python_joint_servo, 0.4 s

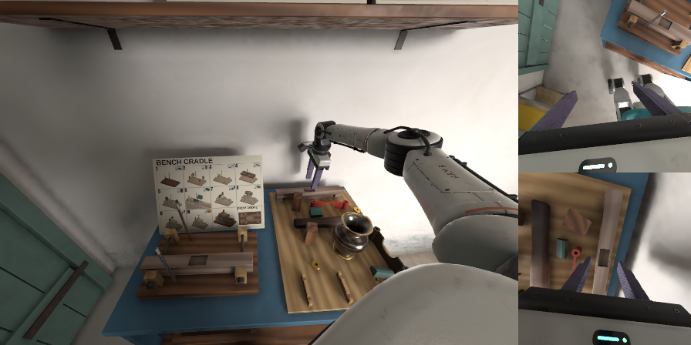R joints 87 56 -104 42 -80 72 -77, 540 -592 109, 8 -4 -100, 88 -46 10, 60. L joints 120 61 -86 129 -59 103 -107, 300 230 348, 0 0 -100, 0 -100 0, 128. Torso joints 357. Base. Head -33 35. Camera 144 -48 603, 68 -45 -58, -54 -84 0
right.servo_j([1.520, 0.980, -1.817, 0.741, -1.395, 1.264, -1.342])
right.gripper.move(0.060)
left.servo_j([2.095, 1.057, -1.502, 2.250, -1.030, 1.802, -1.873])
left.gripper.move(0.128)
torso.move(0.357)
base.move(0.000, 0.000, 0.000)
head.move(-0.576, 0.615)

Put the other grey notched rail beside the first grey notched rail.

right.servo_j([1.509, 0.977, -1.815, 0.738, -1.395, 1.246, -1.342])
left.servo_j([2.094, 1.057, -1.503, 2.249, -1.030, 1.802, -1.874])
